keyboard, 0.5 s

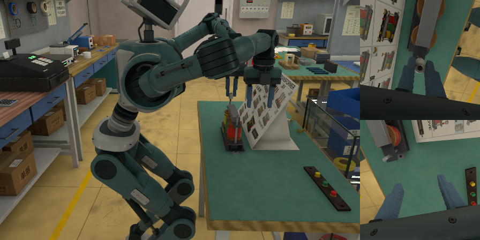R 266 328 961, 0 100 0, 100 0 -3, 57. L 212 365 1200, 0 99 -13, -100 0 2, 17. Base. Camera 525, 0 37 93, 100 0 0

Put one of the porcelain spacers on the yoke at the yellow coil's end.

L> f30 x3
